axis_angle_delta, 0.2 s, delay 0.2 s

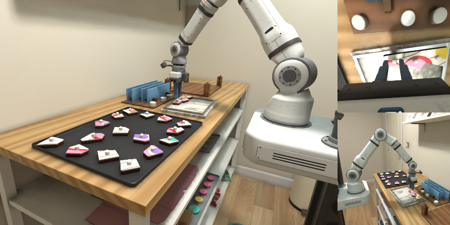R 549 -139 940, 0 0 -100, 2 -100 0, 26. Base. Camera 107 847 1200, 42 -85 -31, -89 -45 4

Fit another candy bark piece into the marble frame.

position: 2.2 5.2 1.4; rotation: 0.00 -0.01 1.00 9.6
base: 0.0 0.0 0.0
